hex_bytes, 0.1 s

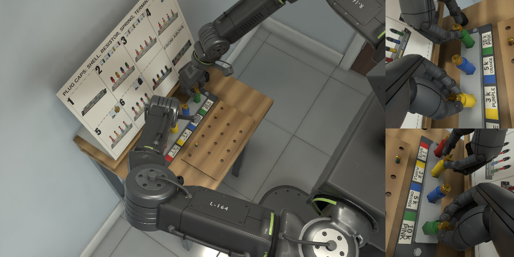R -12 1104 599, 18 98 10, -86 20 -46, 10, tips 12 27 104, 20 50 105, 6 50 105, -8 34 52, -18 34 47. L -78 1105 498, 0 98 -20, 3 -20 -98, 9, tips 13 -28 105, 20 -49 106, 5 -50 105, -8 -34 52, -18 -34 47. Base. Camera 1189, -2 92 39, 100 2 0

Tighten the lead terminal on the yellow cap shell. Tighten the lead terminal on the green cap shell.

8068027FF805869A0AFFF8008008008008008008008008008008008008008008007FF8068017F8792A01FFF800800800800800800800800800800800800800800800800800800
